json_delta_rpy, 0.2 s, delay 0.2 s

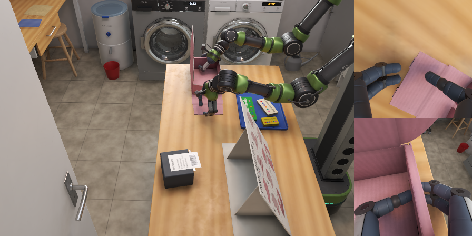R 735 -147 9, 66 -11 -74, -9 -99 8, 3, tips 0 -8 124, 12 12 130, -12 13 129. L 716 218 24, 23 5 -97, 46 -89 6, 40, tips 0 29 129, 12 -28 130, -12 -28 130. Base. Camera 794 1318 1025, 3 -72 -69, -100 -4 0

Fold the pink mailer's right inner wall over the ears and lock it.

{"right": {"position": {"x": 2.4, "y": 0.1, "z": 3.0}, "rotation": {"roll": 0.5, "pitch": -0.5, "yaw": 2.0}, "grip": 0.03, "thumb": {"thumb_x": 0.0, "thumb_y": -5.1, "thumb_z": 2.1}, "index": {"index_x": 0.0, "index_y": 7.2, "index_z": 3.1}, "middle": {"middle_x": 0.0, "middle_y": 5.2, "middle_z": 2.1}}, "left": {"grip": 0.31}}
